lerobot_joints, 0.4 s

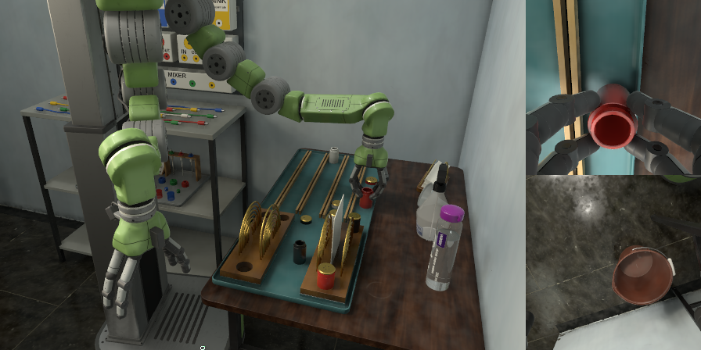R joints 70 -32 84 62 116 152 -16, 202 -536 155, 0 0 -100, 48 88 0, 126, tips 18 -74 147, 18 74 147, -18 74 147, -18 -74 147. L joints -14 39 8 48 141 117 -36, 627 63 54, 0 0 -100, 98 -18 0, 19, tips 18 17 147, 18 -18 147, -18 -17 147, -18 16 148. Torso joints 660. Base. Camera 511 -1138 698, -14 88 -45, 99 16 -1
{"right_j1.pos": 70.4, "right_j2.pos": -31.9, "right_j3.pos": 83.9, "right_j4.pos": 62.2, "right_j5.pos": 116.2, "right_j6.pos": 152.4, "right_j7.pos": -15.5, "right_grip.pos": 100, "right_thumb_x.pos": 18.4, "right_thumb_y.pos": -73.8, "right_thumb_z.pos": 146.7, "right_index_x.pos": 18.4, "right_index_y.pos": 73.7, "right_index_z.pos": 146.7, "right_middle_x.pos": -18.4, "right_middle_y.pos": 73.7, "right_middle_z.pos": 146.7, "right_ring_x.pos": -18.4, "right_ring_y.pos": -73.7, "right_ring_z.pos": 146.7, "left_j1.pos": -13.8, "left_j2.pos": 39.0, "left_j3.pos": 8.1, "left_j4.pos": 48.3, "left_j5.pos": 140.8, "left_j6.pos": 117.0, "left_j7.pos": -35.6, "left_grip.pos": 15, "left_thumb_x.pos": 18.4, "left_thumb_y.pos": 17.0, "left_thumb_z.pos": 147.1, "left_index_x.pos": 18.4, "left_index_y.pos": -17.9, "left_index_z.pos": 147.0, "left_middle_x.pos": -18.4, "left_middle_y.pos": -17.4, "left_middle_z.pos": 147.0, "left_ring_x.pos": -18.4, "left_ring_y.pos": 16.2, "left_ring_z.pos": 147.5, "t1.pos": 660.1, "forward.pos": 0.0, "left.pos": 0.0, "turn_left.pos": 0.0}

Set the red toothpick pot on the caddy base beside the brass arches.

{"right_j1.pos": 70.4, "right_j2.pos": -31.9, "right_j3.pos": 83.9, "right_j4.pos": 62.2, "right_j5.pos": 116.2, "right_j6.pos": 152.4, "right_j7.pos": -15.5, "right_grip.pos": 100, "right_thumb_x.pos": 18.4, "right_thumb_y.pos": -73.8, "right_thumb_z.pos": 146.7, "right_index_x.pos": 18.4, "right_index_y.pos": 73.6, "right_index_z.pos": 146.7, "right_middle_x.pos": -18.4, "right_middle_y.pos": 73.6, "right_middle_z.pos": 146.7, "right_ring_x.pos": -18.4, "right_ring_y.pos": -73.6, "right_ring_z.pos": 146.7, "left_j1.pos": -13.8, "left_j2.pos": 38.9, "left_j3.pos": 8.2, "left_j4.pos": 48.4, "left_j5.pos": 140.8, "left_j6.pos": 117.1, "left_j7.pos": -35.7, "left_grip.pos": 1, "left_thumb_x.pos": 18.5, "left_thumb_y.pos": 9.1, "left_thumb_z.pos": 143.4, "left_index_x.pos": 18.4, "left_index_y.pos": -5.0, "left_index_z.pos": 142.1, "left_middle_x.pos": -18.4, "left_middle_y.pos": -5.0, "left_middle_z.pos": 142.3, "left_ring_x.pos": -18.4, "left_ring_y.pos": 2.4, "left_ring_z.pos": 141.4, "t1.pos": 660.1, "forward.pos": 0.0, "left.pos": 0.1, "turn_left.pos": 0.0}
